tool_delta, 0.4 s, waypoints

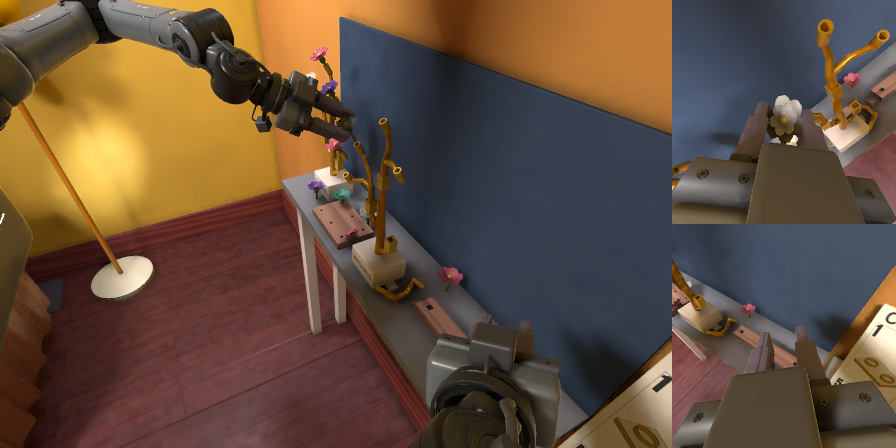R 170 335 218, 50 41 76, 86 -24 -45, 27. L 8 285 639, 87 48 12, -19 55 -81, 36. Base. Camera 616, -2 64 77, 100 3 0

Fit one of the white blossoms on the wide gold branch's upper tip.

R499503499500500501500 L499500501500501501497
